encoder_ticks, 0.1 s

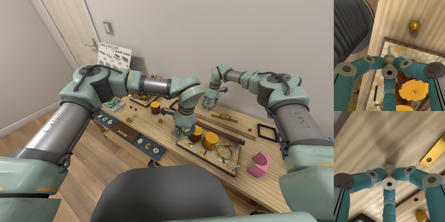R joints 94 29 -116 50 -97 87 14, 643 -318 35, 0 0 -100, -93 38 0, 15, tips 0 -16 145, 14 7 145, -14 8 146. L joints 96 -1 -95 99 -117 103 78, 396 -94 108, 1 1 -100, 98 18 1, 16, tips 0 16 146, 14 -8 146, -14 -8 146. Torso joints 332. Base. Head -4 45. Camera 108 -8 548, 70 -4 -71, -6 -100 0
3116,2378,723,2621,944,3041,2213,15,0,-16,145,14,7,145,-14,8,146,3141,2041,970,3175,712,3216,2934,16,0,16,146,14,-8,146,-14,-8,146,332,0,0,2048,2006,2560

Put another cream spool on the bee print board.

3116,2378,723,2620,944,3042,2212,1,0,-5,140,-1,-1,137,2,-1,137,3131,2040,963,3174,705,3210,2938,1,0,3,140,1,2,138,-1,2,138,332,0,0,2048,2006,2560
